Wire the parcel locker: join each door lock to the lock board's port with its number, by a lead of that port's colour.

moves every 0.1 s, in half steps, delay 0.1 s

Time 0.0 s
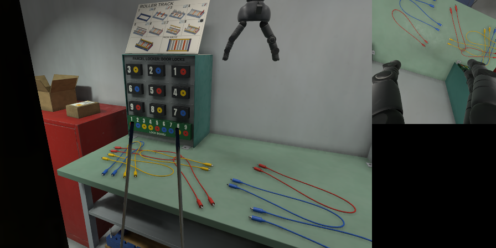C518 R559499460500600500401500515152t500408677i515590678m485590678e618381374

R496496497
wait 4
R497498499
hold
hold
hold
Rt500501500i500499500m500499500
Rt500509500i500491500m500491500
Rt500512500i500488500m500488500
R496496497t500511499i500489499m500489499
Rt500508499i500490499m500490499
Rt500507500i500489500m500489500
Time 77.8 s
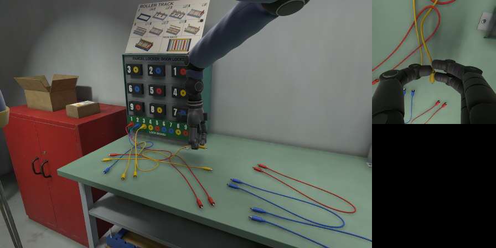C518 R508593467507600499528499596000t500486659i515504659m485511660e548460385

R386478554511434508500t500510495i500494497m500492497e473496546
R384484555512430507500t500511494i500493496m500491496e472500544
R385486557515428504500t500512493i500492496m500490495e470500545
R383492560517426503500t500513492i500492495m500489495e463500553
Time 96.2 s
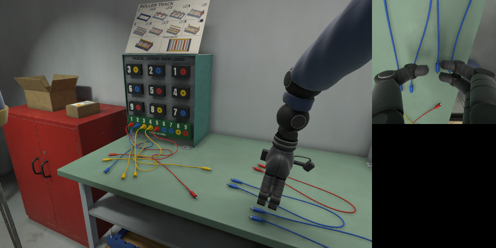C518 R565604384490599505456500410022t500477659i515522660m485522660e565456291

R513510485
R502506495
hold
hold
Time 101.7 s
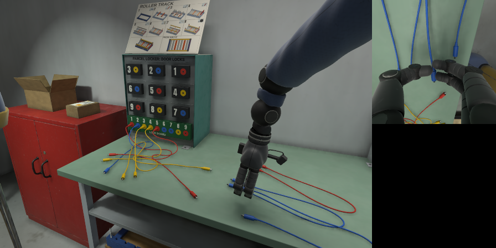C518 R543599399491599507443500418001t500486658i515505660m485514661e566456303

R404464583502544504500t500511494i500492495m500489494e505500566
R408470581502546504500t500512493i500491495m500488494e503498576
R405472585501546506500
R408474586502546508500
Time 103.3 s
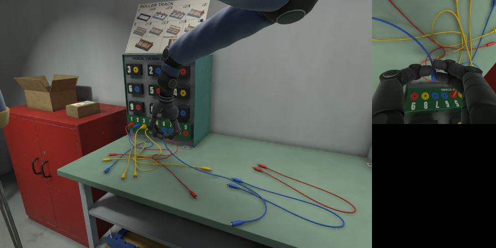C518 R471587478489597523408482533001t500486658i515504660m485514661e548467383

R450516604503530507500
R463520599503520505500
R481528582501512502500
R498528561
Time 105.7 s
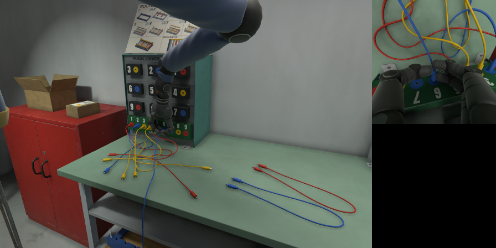C518 R468595512490596526415478548001t500486658i515504660m485514661e531474405

R505494515i500491495
hold
Rm500488493
hold
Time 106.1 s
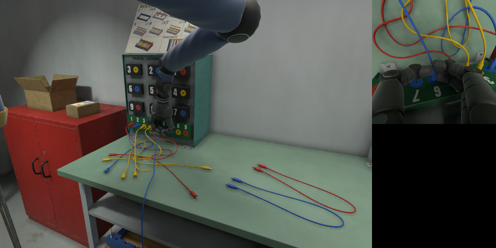C518 R468595512490596525415478548001t500486658i515504660m485514661e531474405

hold
R503496507t500510494i500493496m500489494
R501496502t500503497i500503498m500497496
R500498500t500494500i500513500m500505498
Rt500491502i500516501m500507499
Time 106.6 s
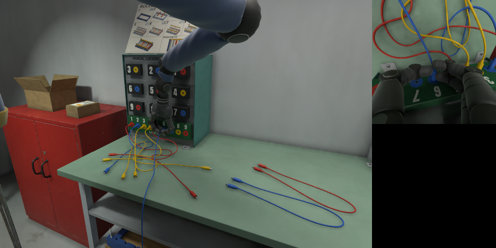C518 R468595512490596526415478548002t500486658i515507659m485514661e531475405

R498496501t500490502i500515501m500508500
R496494495t500495501i500508501m500505501
R494484483t500499499i500503500
R494474465
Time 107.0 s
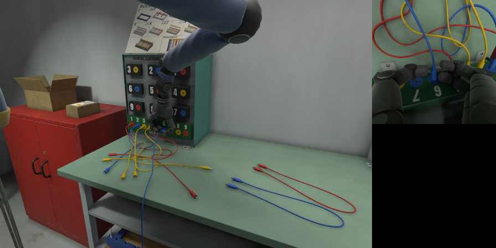C518 R468595512490596526415478548023t500477659i515522660m485522660e532474404

R505468436500498500500e538482455
R518468407499494498500m500499500e551480436
R542478392500484496500e562478415
R561490387499474494500e564474406
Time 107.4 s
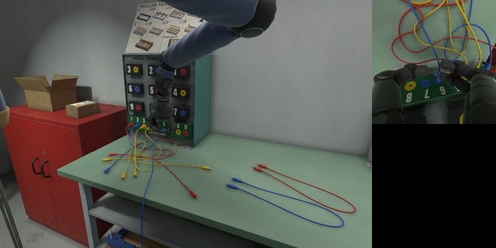C518 R471589497490596526413479545022t500477658i515522660m485522660e543469391

R578498390498464490500
R587502394497454488500
R592506401497450488500
R595510406495448489500e541476410
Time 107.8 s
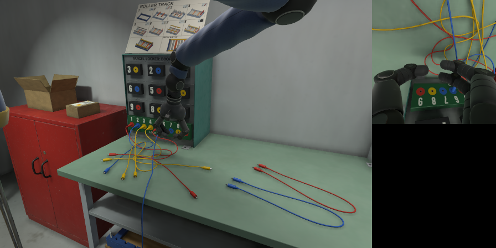C518 R488589475490597523403485519022t500477658i515522660m485521660e555464370

R598512407495448489500e534472417
R600510413497448488500e529478417
R603514413497448488500e526480419
R602514416498448490500
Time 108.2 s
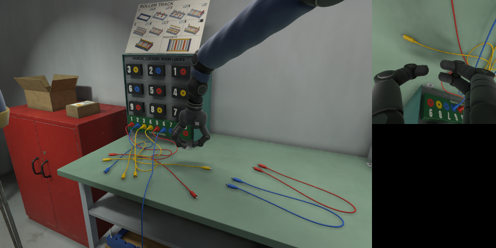C518 R509592456490598517402493482022t500477658i515522660m485521660e562459352

R605516419496448491500
R605518419496448491500
R604520422497450493500e511488439
R605522423497452493500e508488447
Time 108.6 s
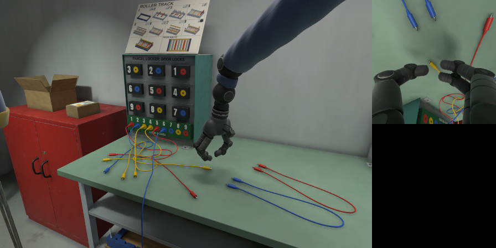C518 R532596438491599512415498447022t500477658i515522660m485521660e565456336

R599522433497456495500e505492455
R592524437497464495500e504500463
R575524449498476496500e502506472
R561524460498486496500e501508484
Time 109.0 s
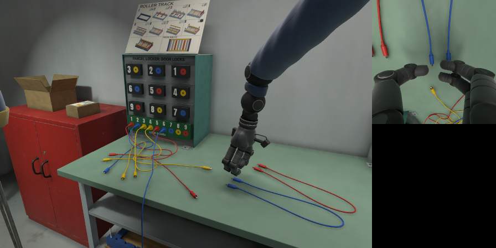C518 R553602424491599507434500425022t500477658i515522660m485521660e566455327

R534518479501494497500
R514514491
R503506496
R497500499499500498500
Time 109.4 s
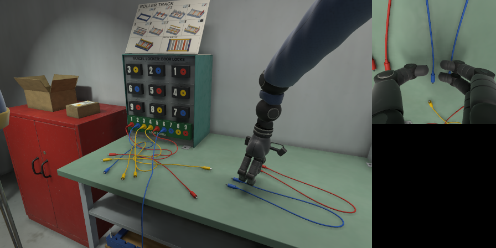C518 R560606420491599507438500422022t500477658i515522660m485521660e566456326

hold
hold
R497500499
R496504502500498500500
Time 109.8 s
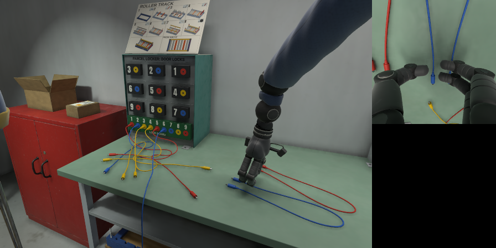C518 R560607420492599507438500422022t500477658i515522660m485521660e566456327

R493512503500496500500
R489516505500494500500
R489520505
R490520507500496500500
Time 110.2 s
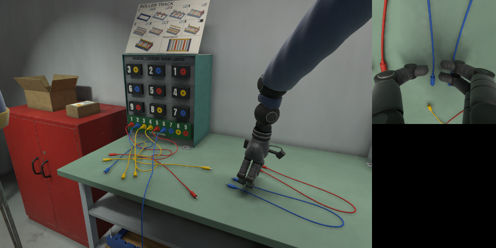C518 R559610421491599506440500420022t500477658i515522660m485521660e566458329

R486518509
R484514512
R480506514
R478500515
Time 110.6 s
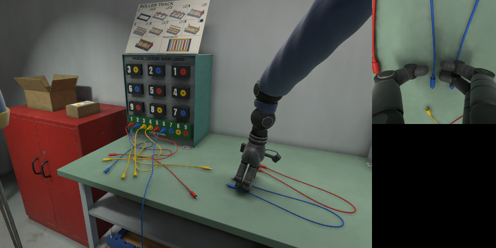C518 R557614423491599506441500419021t500477658i515521658m485521660e565460333

R479500512i500501502
R483500510m500501500
R487500506t500500501i500502503
R493500503
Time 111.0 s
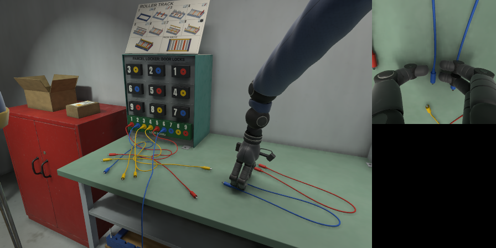C518 R553614426491599506441499419021t500478658i515520658m485521660e565461335

Ri500503504
Rt500499501
Ri500504504
hold
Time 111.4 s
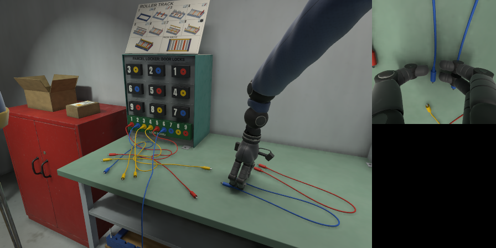C518 R553614426491599506441500419020t500478659i515519659m485522660e565461335

hold
Rt500501501i500502504m500498500
Rt500505500i500497502m500495500
Ri500496501
